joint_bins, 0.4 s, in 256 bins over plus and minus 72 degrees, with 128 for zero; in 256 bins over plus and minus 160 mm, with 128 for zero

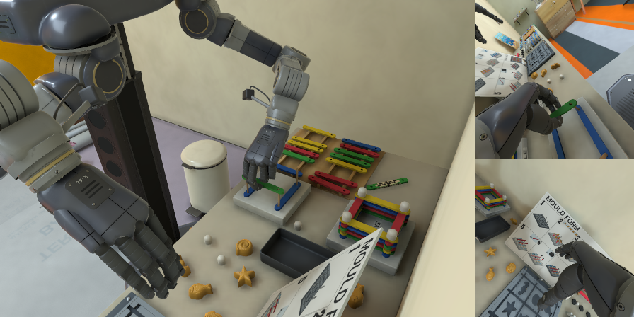R joints 99 74 -53 103 82 -91 -3, 371 -473 1053, 0 0 -100, 100 0 0, 96, tips 15 -12 123, 21 106 124, 4 106 125, -13 107 122, -28 104 102. L joints 19 60 -79 94 80 -70 -35, 370 -75 870, 0 0 -100, 21 98 0, 14, tips 15 -33 125, 24 -62 125, 6 -61 125, -10 -40 65, -21 -39 58. Torso joints 545. Base. Camera 629 -660 1397, -38 72 -58, 90 43 -7

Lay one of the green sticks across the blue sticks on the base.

128 128 128 128 128 128 128 255 128 128 128 128 128 128 128 128 128 128 128 128 128 128 128 129 124 125 126 125 131 125 29 128 128 128 128 128 128 128 128 128 128 128 128 128 128 128 129 128 128 128
